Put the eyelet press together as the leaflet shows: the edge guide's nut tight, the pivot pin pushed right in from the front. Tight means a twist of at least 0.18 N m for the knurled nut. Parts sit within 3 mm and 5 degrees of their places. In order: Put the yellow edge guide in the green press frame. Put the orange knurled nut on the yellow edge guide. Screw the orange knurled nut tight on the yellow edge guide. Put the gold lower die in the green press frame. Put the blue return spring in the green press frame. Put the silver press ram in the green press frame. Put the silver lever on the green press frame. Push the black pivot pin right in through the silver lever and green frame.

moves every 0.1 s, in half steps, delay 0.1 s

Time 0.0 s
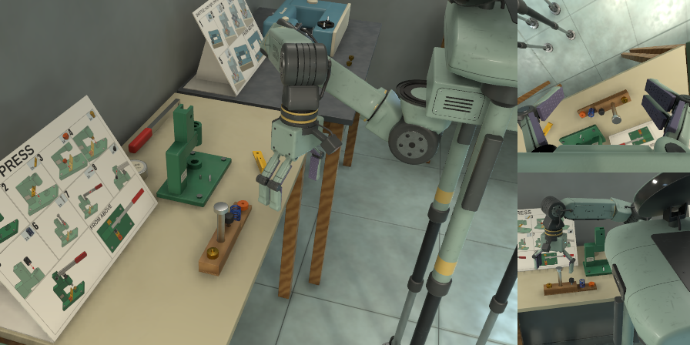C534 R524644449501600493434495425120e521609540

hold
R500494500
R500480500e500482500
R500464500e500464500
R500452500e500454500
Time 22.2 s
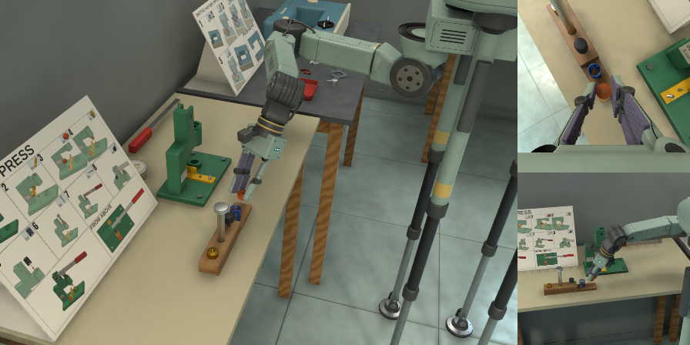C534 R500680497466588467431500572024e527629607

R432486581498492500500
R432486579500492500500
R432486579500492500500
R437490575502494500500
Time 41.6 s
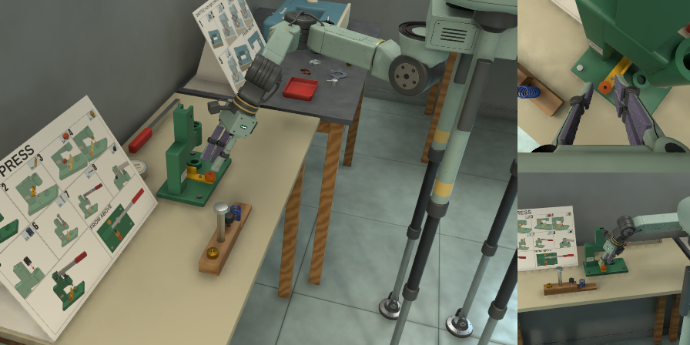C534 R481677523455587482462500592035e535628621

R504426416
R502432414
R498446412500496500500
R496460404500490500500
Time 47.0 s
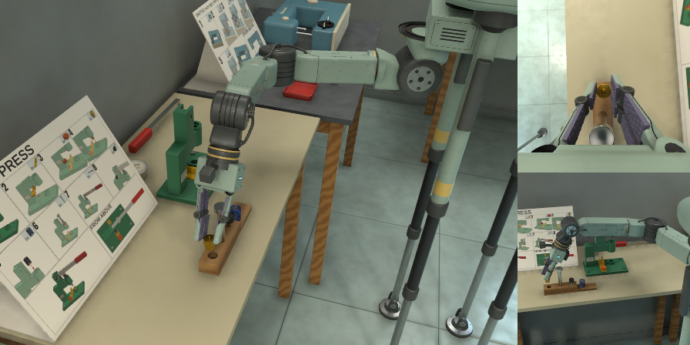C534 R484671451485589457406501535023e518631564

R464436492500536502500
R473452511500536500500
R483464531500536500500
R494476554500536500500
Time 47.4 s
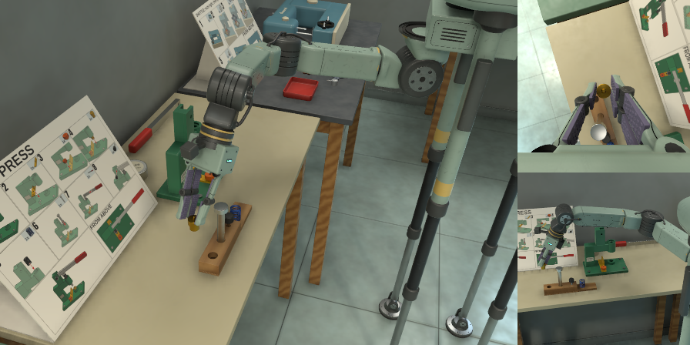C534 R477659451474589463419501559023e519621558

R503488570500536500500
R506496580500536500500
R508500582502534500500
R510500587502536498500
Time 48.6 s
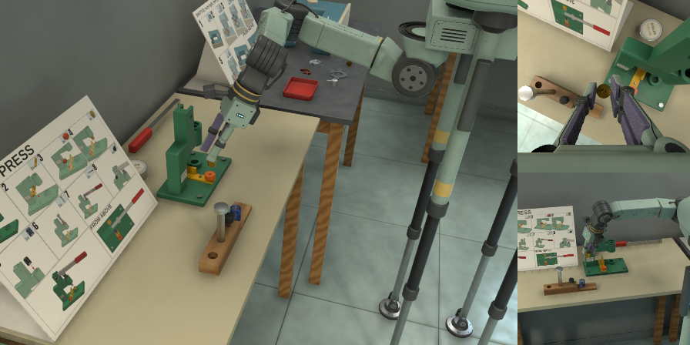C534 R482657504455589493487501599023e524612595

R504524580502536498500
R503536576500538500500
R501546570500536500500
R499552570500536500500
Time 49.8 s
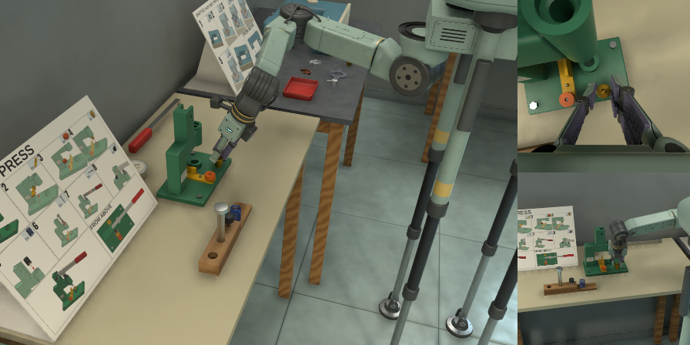C534 R483682539460589520546500589023e531621613

hold
hold
R500504500
R500508500
hold
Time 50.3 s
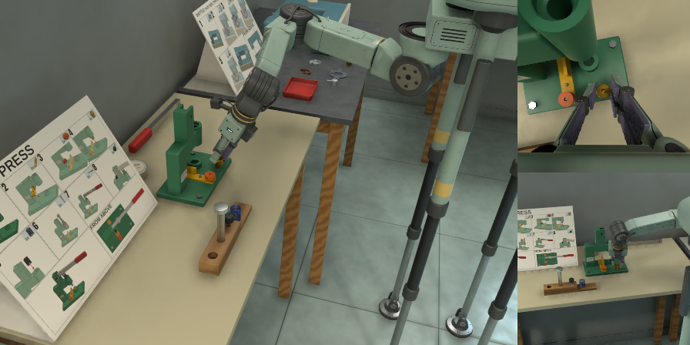C534 R483683539460589520545500589023e531621613

R500498500
hold
hold
hold
hold
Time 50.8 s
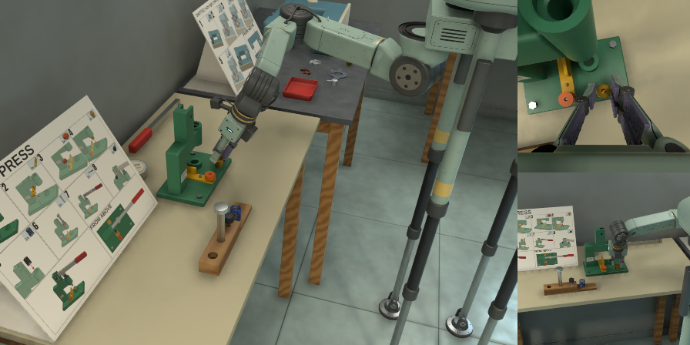C534 R483683539460589520545500589023e531621613

hold
R500498500500500500514
R500498500500500500512
hold
hold
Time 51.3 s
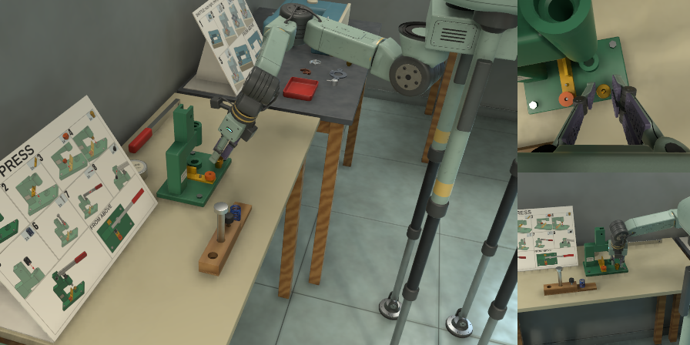C534 R483682539460589520545500589031e531621613

hold
hold
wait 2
R500500498504500506500
R502500498509498518500
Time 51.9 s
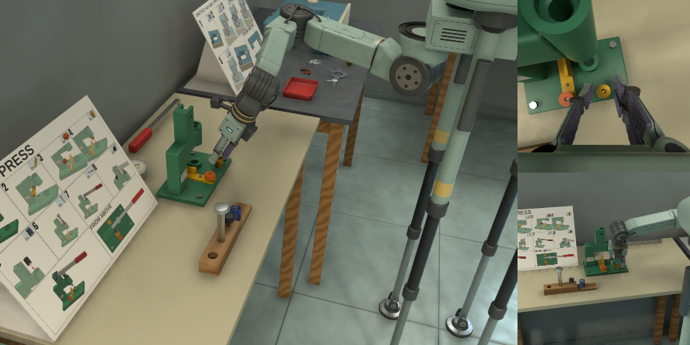C534 R483682539459589520545500589035e531621613

R504502496513498529500
R504500496515500533500
R504502498517500531500
R504502498517498531500
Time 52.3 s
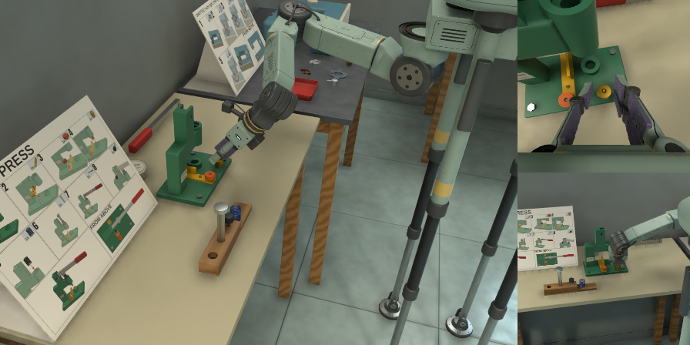C534 R484683538442576528545501589035e529618610

R504502498517498531500e484484459
R504502496515500533500e484470449
R502502496515500533500e483464435
R502504498517500531500e485466429
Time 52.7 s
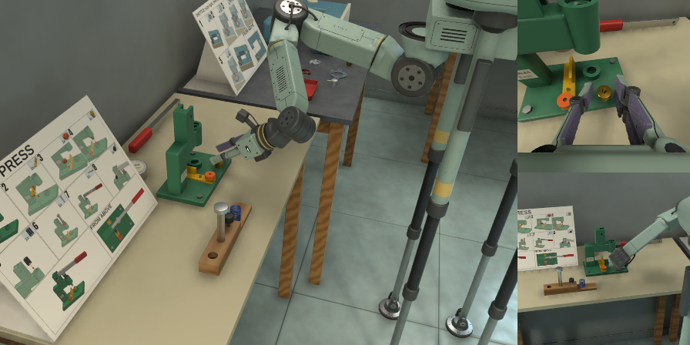C534 R485683538426556536544501590035e526614600

R500502500517500531500e485482431
R500504500515500531500
R500504500515500531500
R502508500515502531500e485510427
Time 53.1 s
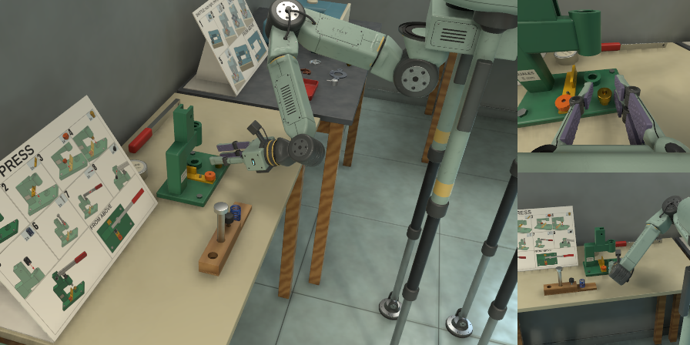C534 R485684538415533541543500590035e522611586

R502504498513502525500e494488420
R502500498507500512500
hold
hold
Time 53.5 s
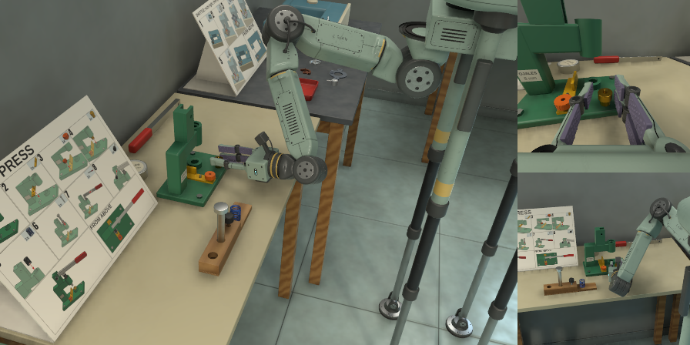C534 R485684537411517543543500590035e521611573

hold
Re500496496
R502502502
hold
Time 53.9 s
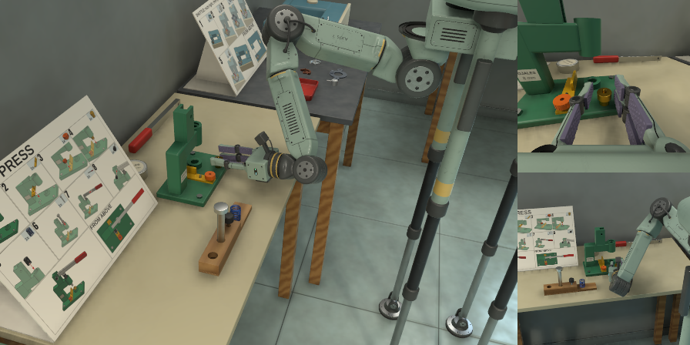C534 R485685537411517543544500590035e521611573

R500502500
hold
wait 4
R502498500
hold
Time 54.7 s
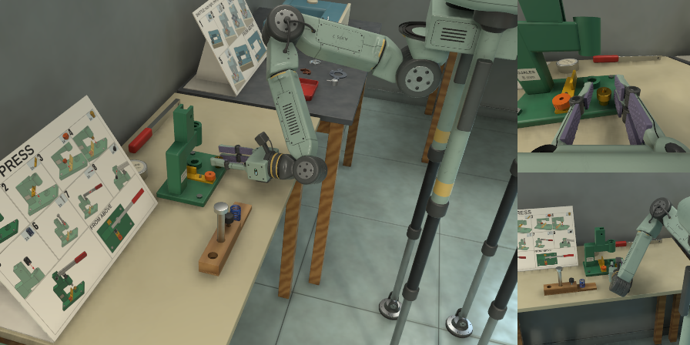C534 R485685538411517543544499590035e521611573

hold
hold
R500500500500500500465
hold
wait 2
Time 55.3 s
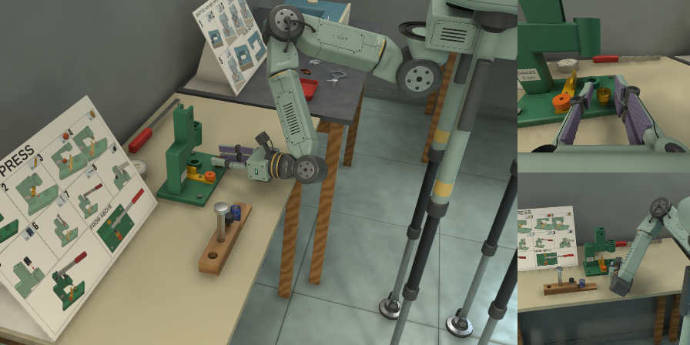C534 R485685538411517543544499590032e521610573

hold
hold
hold
hold
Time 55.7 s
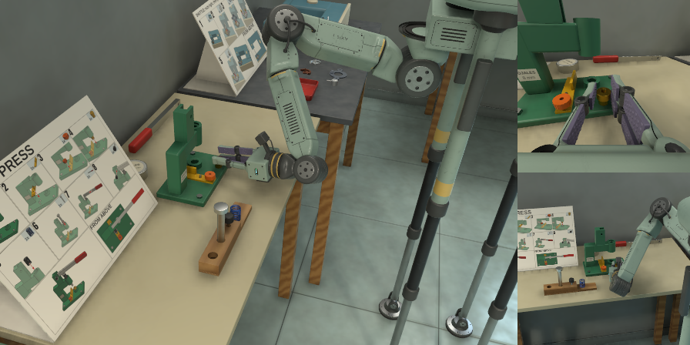C534 R485685538411517543544499590024e521610573

hold
hold
R496488500
R492476498
R482478493
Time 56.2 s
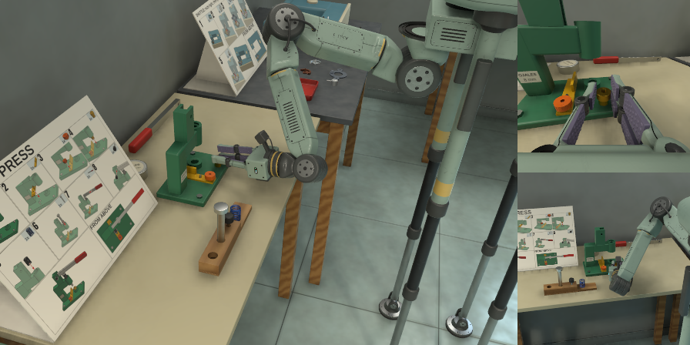C534 R485683537411517543543499590023e521610573

R470488489
R461496486e502492490
R461498484
R476498491
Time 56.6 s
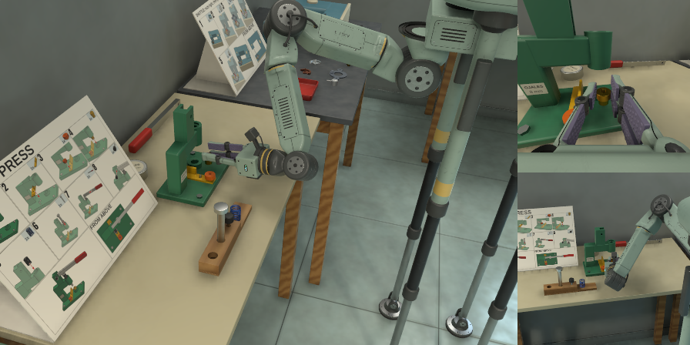C534 R478681535412517543544499590023e522607572

R492500496
hold
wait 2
R500500502
R498500504
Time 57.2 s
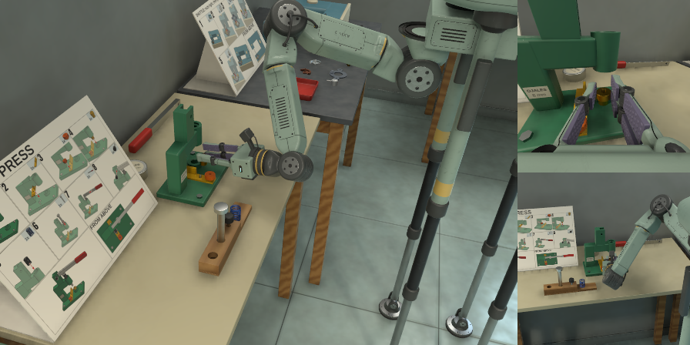C534 R476681534411517543544499590023e522607572

R494500506
R492498506
R490498506
R490500506
